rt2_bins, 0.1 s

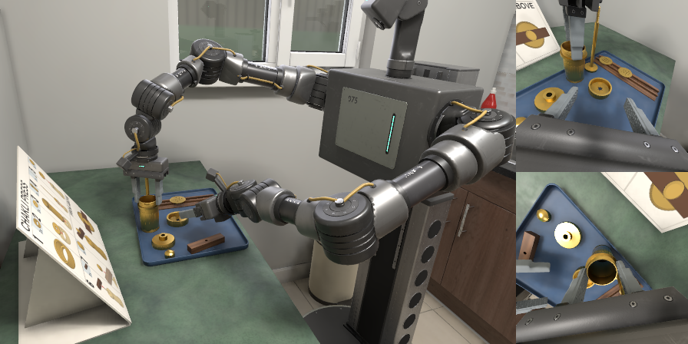R 633 -291 100, 0 0 -100, 77 -63 0, 51. L 520 -220 77, 32 -82 -47, -93 -37 0, 84. Camera 867 647 577, -49 -78 -38, -86 51 5

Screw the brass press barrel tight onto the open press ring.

0 127 128 134 128 128 148 160 128 128 128 128 128 128 61
